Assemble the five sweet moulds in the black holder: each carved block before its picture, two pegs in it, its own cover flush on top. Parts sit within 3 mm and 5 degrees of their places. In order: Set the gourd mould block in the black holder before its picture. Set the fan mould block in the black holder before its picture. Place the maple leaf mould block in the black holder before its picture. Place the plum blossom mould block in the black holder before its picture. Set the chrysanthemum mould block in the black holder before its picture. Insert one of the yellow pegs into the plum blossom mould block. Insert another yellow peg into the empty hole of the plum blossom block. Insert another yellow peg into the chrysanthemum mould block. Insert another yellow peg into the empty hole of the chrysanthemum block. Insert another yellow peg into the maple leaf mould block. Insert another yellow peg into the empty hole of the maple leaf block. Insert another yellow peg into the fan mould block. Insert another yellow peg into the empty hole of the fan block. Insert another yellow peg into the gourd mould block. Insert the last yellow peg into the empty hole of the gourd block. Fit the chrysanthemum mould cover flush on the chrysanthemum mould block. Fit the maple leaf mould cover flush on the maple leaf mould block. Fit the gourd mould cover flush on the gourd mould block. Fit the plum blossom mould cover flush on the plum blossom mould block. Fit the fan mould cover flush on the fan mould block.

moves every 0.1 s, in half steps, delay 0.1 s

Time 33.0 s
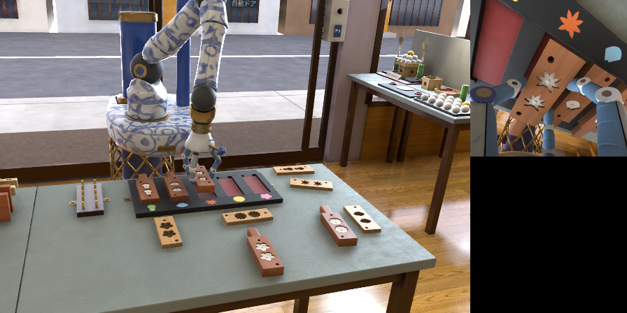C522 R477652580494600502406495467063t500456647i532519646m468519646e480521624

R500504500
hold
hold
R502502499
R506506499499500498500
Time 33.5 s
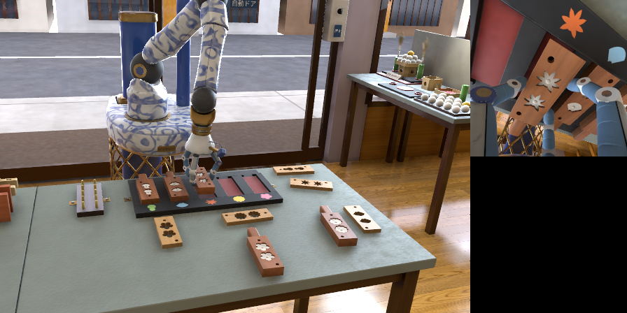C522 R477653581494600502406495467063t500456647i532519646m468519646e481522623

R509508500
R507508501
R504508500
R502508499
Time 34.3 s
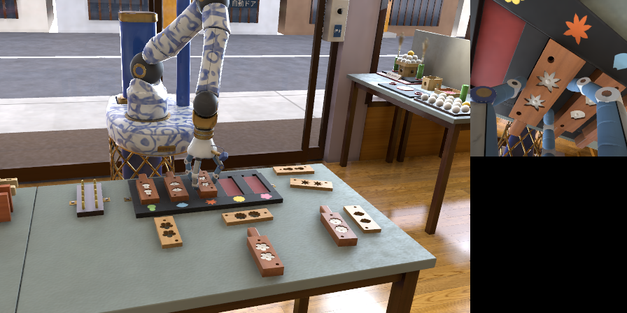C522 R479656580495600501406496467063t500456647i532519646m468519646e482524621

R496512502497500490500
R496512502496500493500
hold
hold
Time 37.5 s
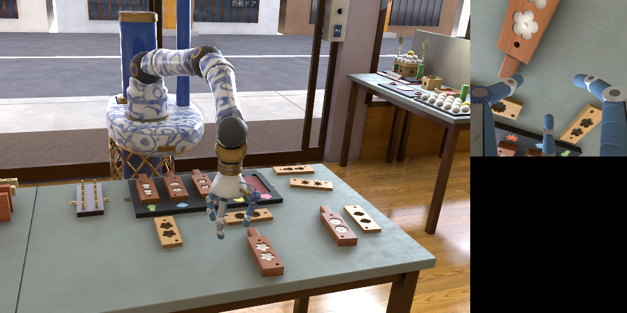C522 R503653510500600500404500473084t500449647i543525647m457525646e481563583

B502501500
B509506500
B518512500
B527518500
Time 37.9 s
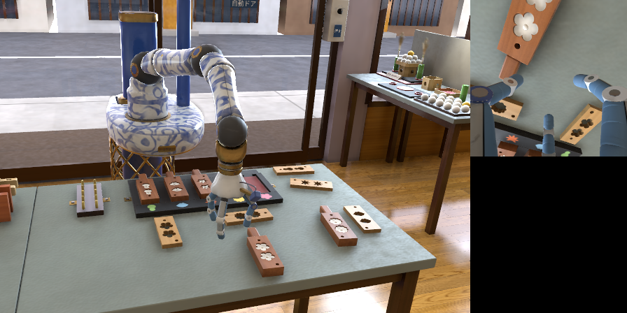C522 R504653509500600500404500473084t500449647i543525647m457525646e483563583

B532521500
B534522500
B533522500
B528518500
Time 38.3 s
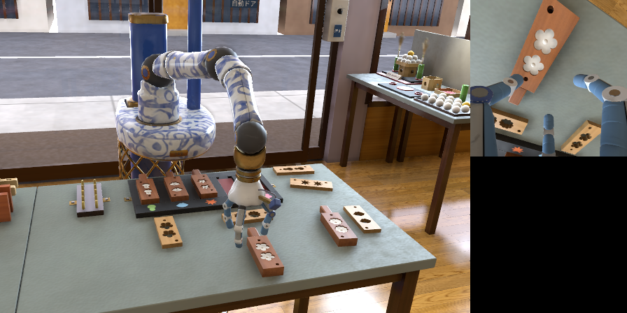C522 R516653500500600500404500473084t500449647i543525647m457525646e494563573

B521514500
B511507500
hold
hold
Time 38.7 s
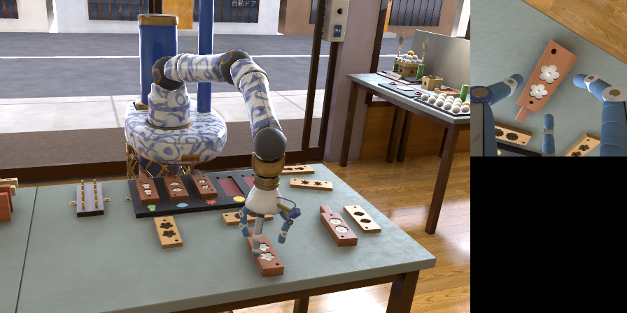C522 R525653493500600500404500473084t500449647i543525647m457525646e503563566

hold
hold
hold
hold
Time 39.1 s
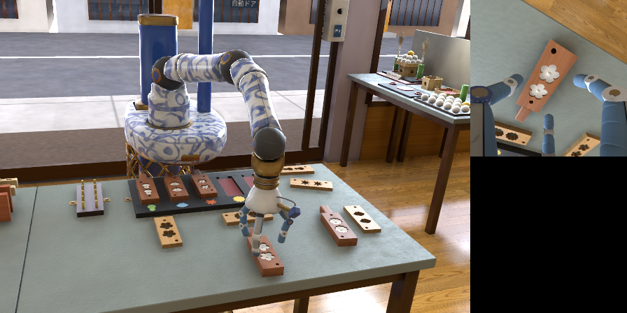C522 R524653493500600500404500473084t500449647i543525647m457525646e503563567

R500508500
R499516498
R499528498
R499536498
R499532498
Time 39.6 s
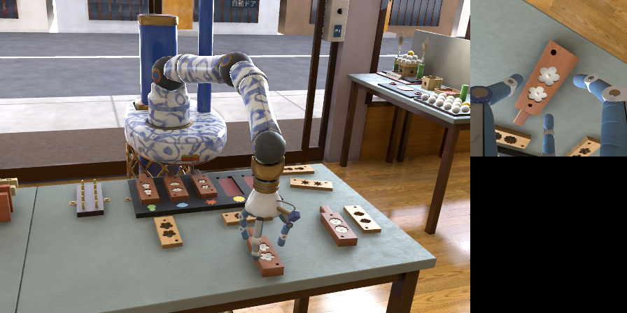C522 R524655493500600500404500473084t500449647i543525647m457525646e503565566

R501520497
R500510500
hold
hold
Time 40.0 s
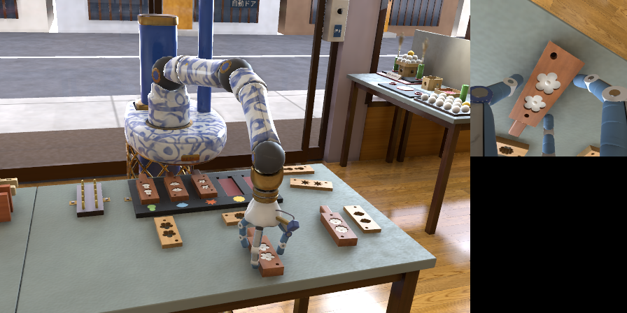C522 R524661492500600500404500473084t500449647i543525647m457525646e503568565

hold
Rt500506500i495497500m505497500
Rt500511500i490495500m510494500
Rt500512500i490494500m510494500
Ri490494500m510494500
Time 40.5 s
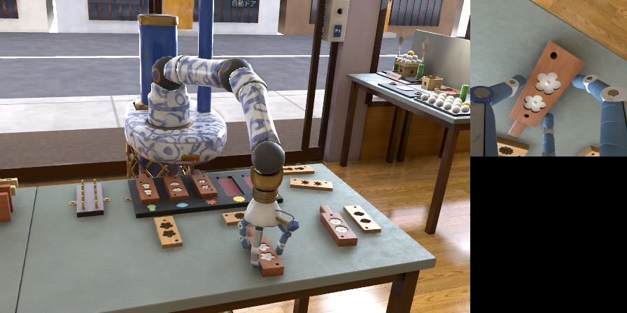C522 R524661493500600500404500473080t500452647i541524647m459524646e503568565

Rt500502499i498498499m501499499
Rt500506498i496495498m504496498
Rt500510497i493493497m506494497
Rm506493498
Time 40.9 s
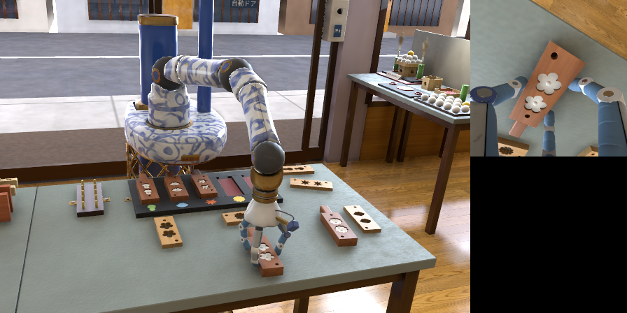C522 R524661493500600500404500473066t500457647i534521646m466521646e503568565

R500490500t500512498i492492499m508492499
R500478500i492493498m509493498
R499460512t500511498
R498440530
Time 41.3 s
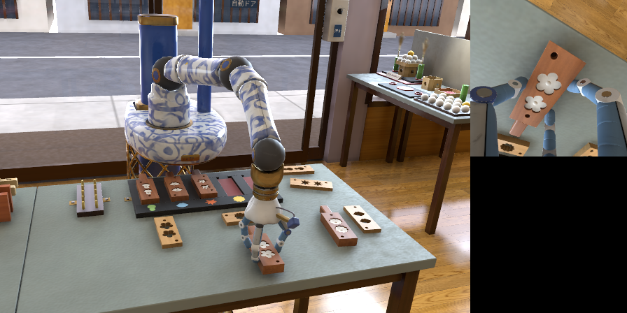C522 R524659493500600500404500473061t500457647i530520646m470520646e503567565

R498438557i495493499m504493499
R497456589
R495476608502498504500
R494490618i496492498m503492498e524430585
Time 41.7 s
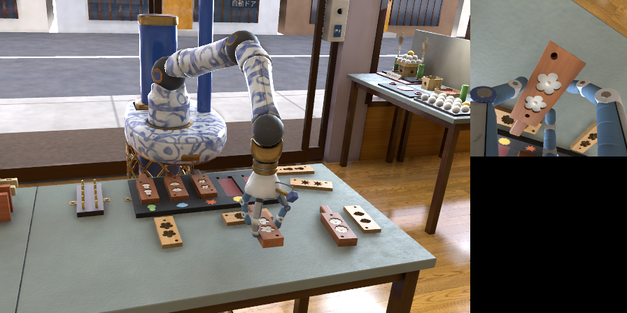C522 R524648507500600499404500473060t500457647i530520646m471520646e506551575

R494496618502498504500e520442582
R495500617504498503500
R495500617504496503500
R495500617503496505500i498491499m503492499
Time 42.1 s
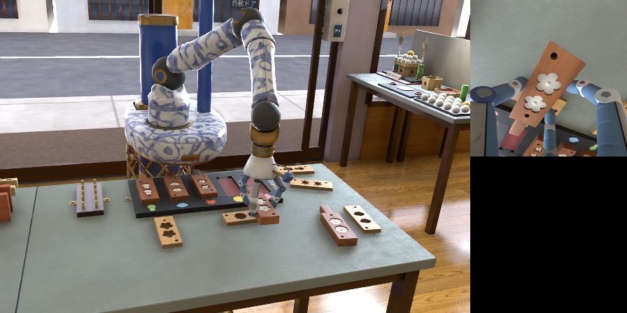C522 R522648531499600500404499471060t500457647i529520646m470520645e510537593

R494500618
R495500620502498504500
R495498617504498503500
R495498617504498503500m501492499
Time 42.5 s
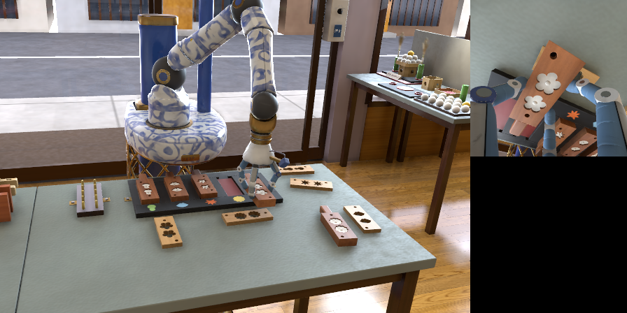C522 R521648555497600500405497469060t500456647i530519646m471520646e508527608

R495500615502498504500e488474572
R495502615502498504500
R494506611504498503500
R494514607504498503500
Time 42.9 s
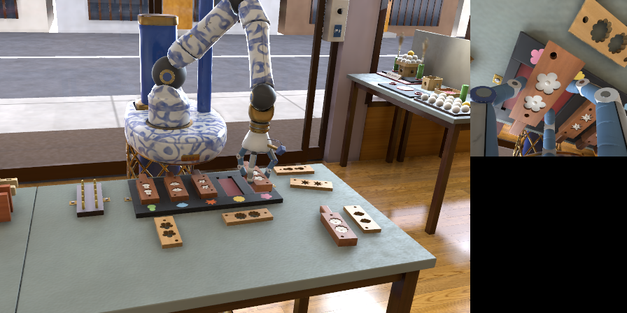C522 R520648577495600501405496468061t500456647i530519646m470519646e505521623

R497520581
R498522544i499492499m501492499
R499518516
R499512503
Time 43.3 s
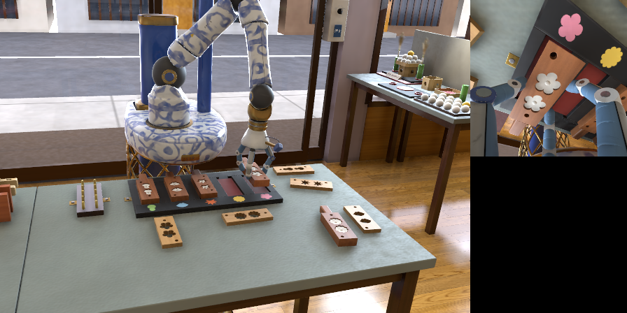C522 R519652594494600502406495467061t500456647i530519646m470519646e504519630

R500506500
hold
hold
hold
R504506500503500501500
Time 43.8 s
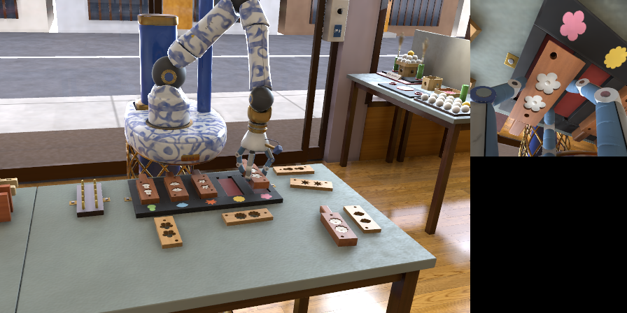C522 R519654594494600502406495467061t500456647i530519646m470519646e505520630

R508512498
R505512497503500501500
R502510499
R504506498
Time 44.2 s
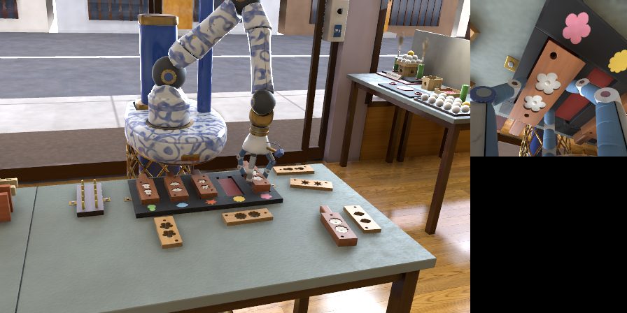C522 R520656594493600504406495467061t500456647i530519646m470519646e507522628

R507502496499500498500
R504504498499500494500
R500510500498500492500
R498512501498500492500
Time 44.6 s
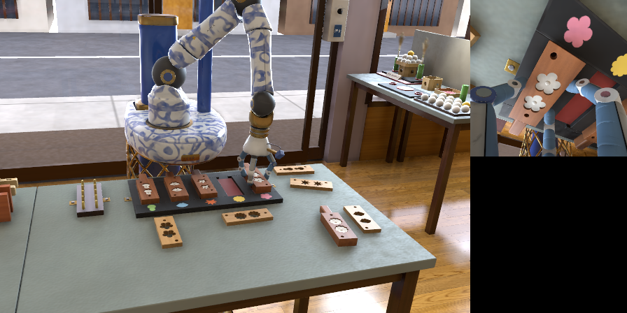C522 R521657594496600503406497467061t500456647i530519646m470519646e508523627

R496510502496500493500
R496506502
hold
hold
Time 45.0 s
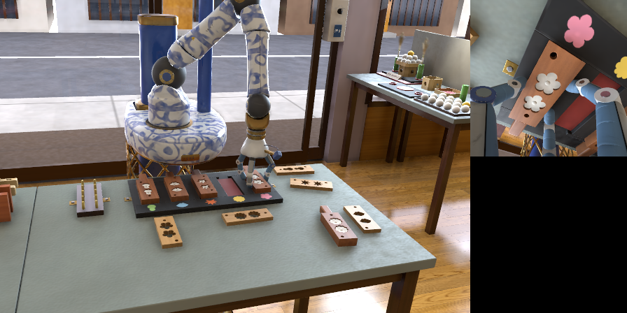C522 R521659594500600501405500467061t500456647i530519646m470519646e507522623

R500502500t500509499i498495499m501495499
Rt500503500i500498500m500498500
Rt500499500i501500500m499500500
R500498500t500499500i502501500m499501500
R500488500t500498500i502501500m498501500
R501476497t500498500i503501500m497501500
R512466485t500495500i507503500m492503500
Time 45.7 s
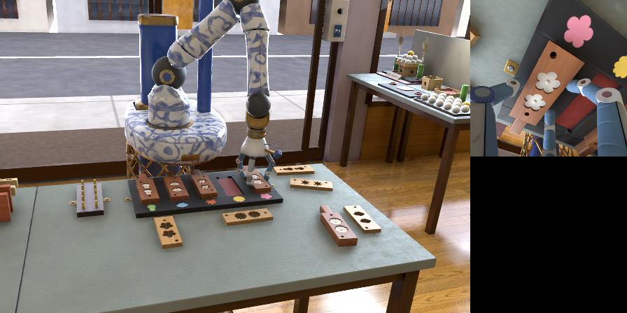C522 R521658594500600501405500467065t500453647i531521646m469521646e506522624

R528462467t500494500i512505501m489505501
R547472444500502500500t500496500
R562484428500504500500t500500499
R569494419500504500500t500502500i502500500m497501500
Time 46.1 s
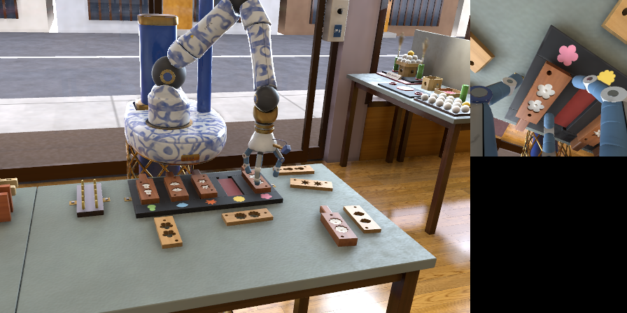C522 R528651585500600502405500468084t500448647i542525647m459525647e505521626

R572498418500506500500e543550475
R570498418497506499500
R571500420497506499500
R570500418499506498500
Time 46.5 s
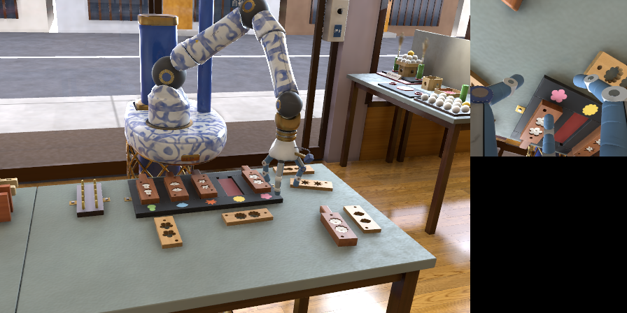C522 R543651568499600501404499472084t500450647i543525647m457525647e514531620

R570500418499506498500
R570498418496506497500
R570500418496506497500
R570500418499506498500
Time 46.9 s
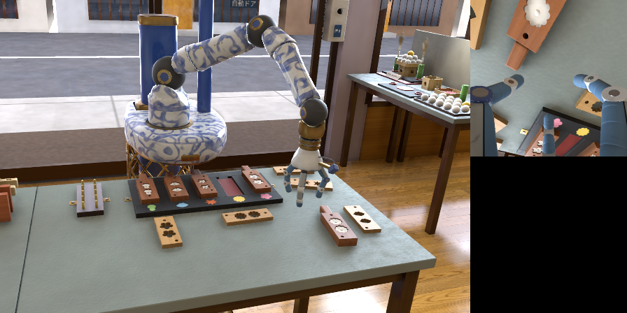C522 R558650551499600500403499476084t500450647i543525647m457525647e520543610

R572502418499506498500
R566506423498504496500
R558510434498502496500
R540514455
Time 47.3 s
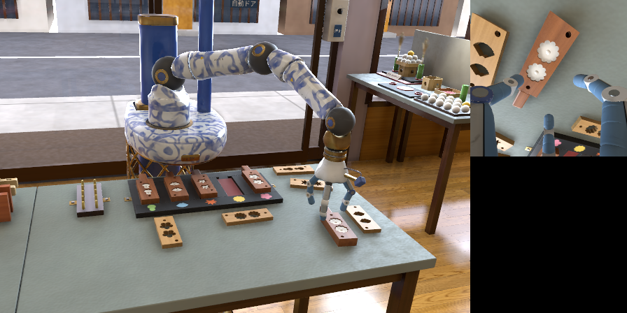C522 R572651535499600500402499479084t500450647i543525647m457525647e523561595

R525516474
R512510489
R504504495
hold
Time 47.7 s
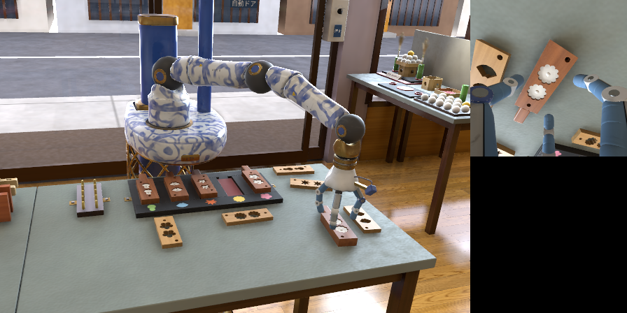C522 R577654530499600500402499480084t500450647i543525647m457525647e521573586

R500500500
hold
hold
R500514500500502500500
R500528500
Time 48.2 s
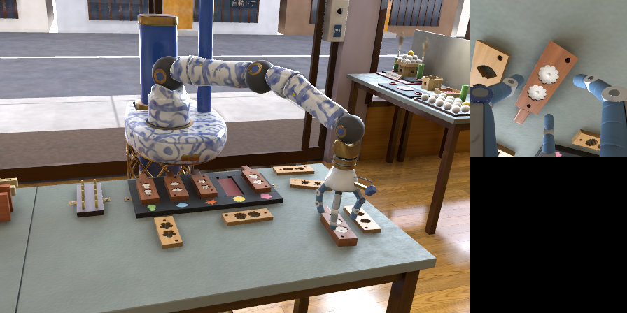C522 R577654530500600500402500480084t500450647i543525647m457525647e521573586

R500534500
R500528500
R500516500
hold
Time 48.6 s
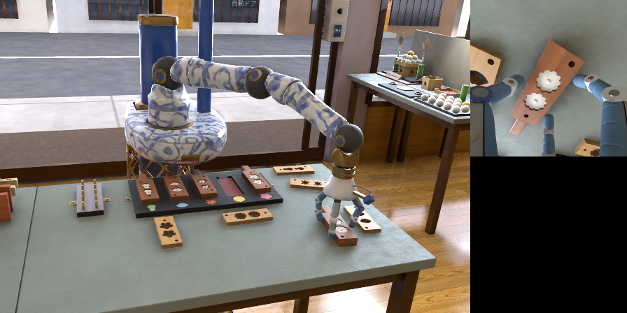C522 R577661530500600500402500480084t500450647i543525647m457525647e521577585

R499500498
hold
Rt500503500i498499500m502498500
Rt500508500i493496500m507495500
Rt500512500i490494500m510494500
Rt500512500i490494500m510494500
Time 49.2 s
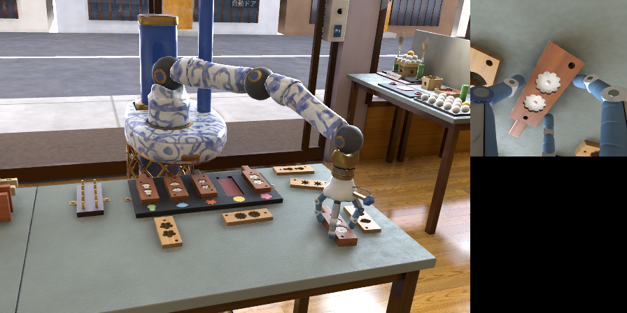C522 R577661530500600500402500480079t500453647i541524647m459524647e521577585

Rt500501500i499499500m501499500
Rt500504499i497496499m503497499
Rt500507498i493493498m507494498
Rt500510497i491492497m508493497
R500498500t500512497i490492497m510491497
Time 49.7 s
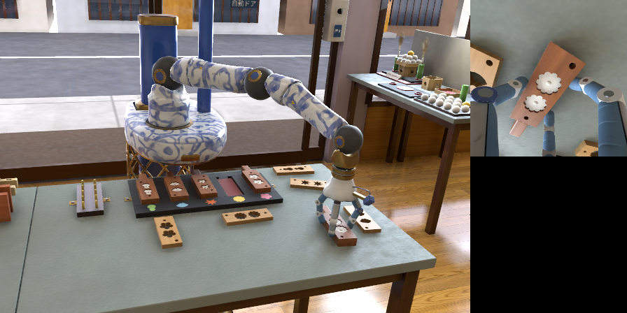C522 R577661530500600500402500480067t500457647i535521647m465522646e521577585

R500488500t500513497i492492498m507491498
R496474502t500512498i494492499m505492499
R486452507i496492499m504492499
R471438513500498500500e510424540
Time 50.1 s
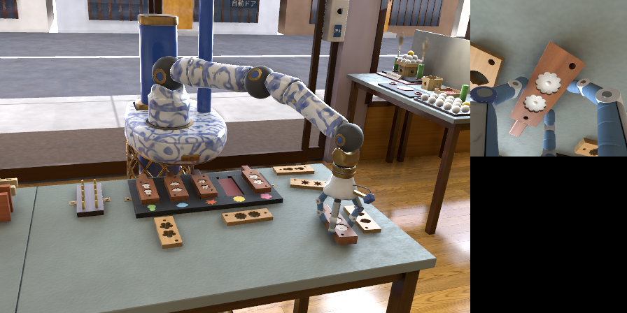C522 R577659530500600500402500480062t500457647i531520646m469520646e521575586

R444444522501496502500i497491498m504491498
R417460532501494502500
R401480540502494504500
R399492544503492505500i498491499m503491499
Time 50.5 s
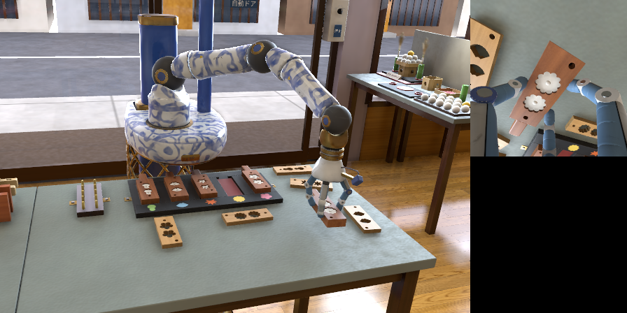C522 R568649533500600500402500479062t500457647i531520646m469520646e522556596

R398498542503492505500
R397500540503492505500
R399500539503492505500m501491499
R401500540503492505500
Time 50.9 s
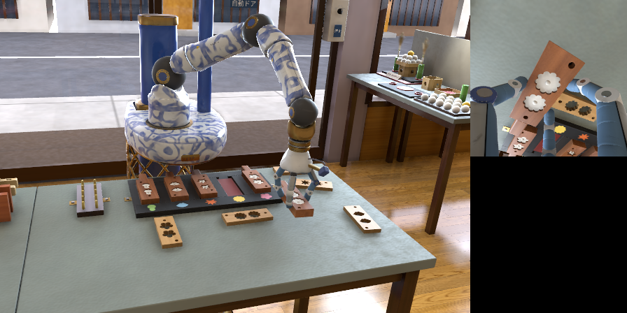C522 R544647543498600501404498473063t500457647i532519646m469520646e517540604

R407498537503494505500
R416500533503494505500e478466514
R438500523
R460500514
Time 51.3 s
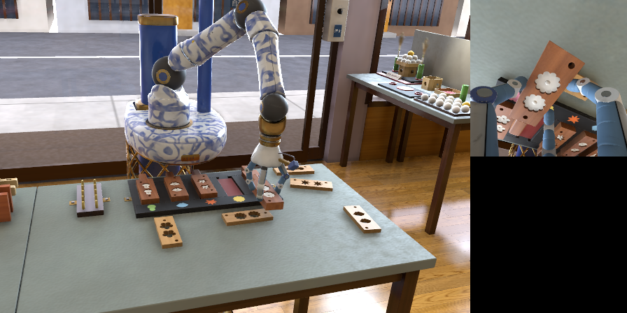C522 R525647550495600502405496468063t500456647i532519646m468519646e511530607

R481498507
hold
R500500500
hold
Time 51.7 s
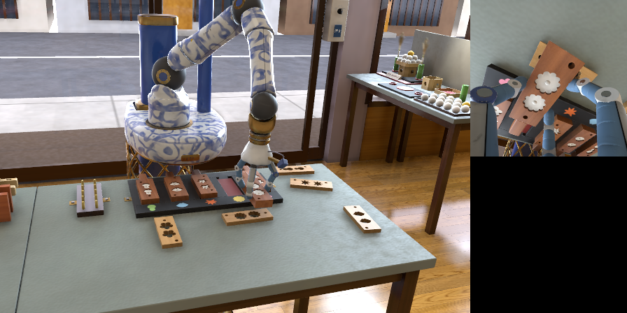C522 R519647552494600502406495467063t500456647i532519646m468519646e509528607

B499500500
B492498500
B478495500
B462491500
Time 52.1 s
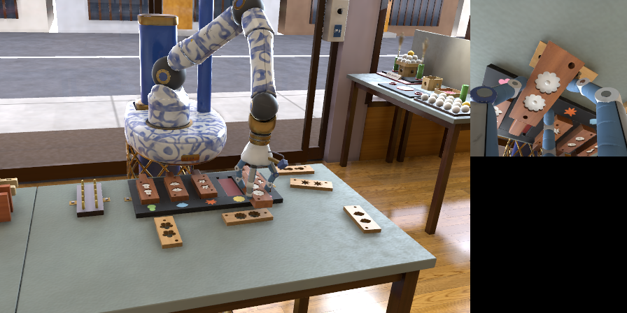C522 R519648553494600503406495467063t500456647i532519646m468519646e509528608

B451489500
B445488500
B444487501
R500498500 B448488501
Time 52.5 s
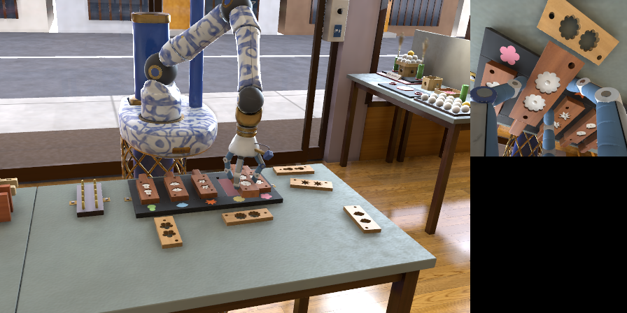C522 R510648567494600503406495467063t500456647i532519646m468519646e499528625

B457490500
B471494500
B487497500
hold
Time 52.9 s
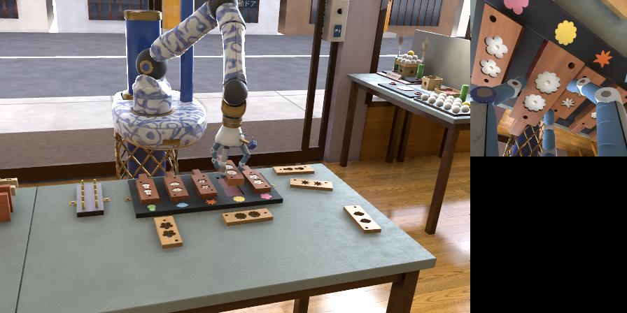C522 R500647585494600502406495467063t500456647i532519646m468519646e489528641

hold
hold
hold
hold
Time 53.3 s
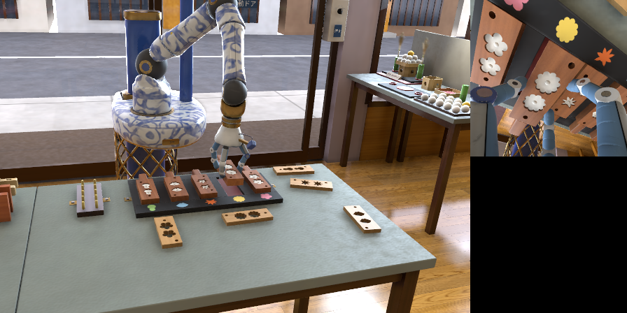C522 R499647586494600502406495467063t500456647i532519646m468519646e489528641

hold
R501504502
R501512502
R504524503
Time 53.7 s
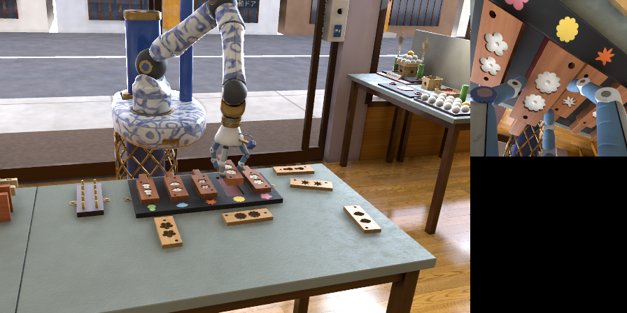C522 R499648586494600502406495467063t500456647i532519646m468519646e489528641

R504532503
R504528503502500499500
R501520502
R500512500
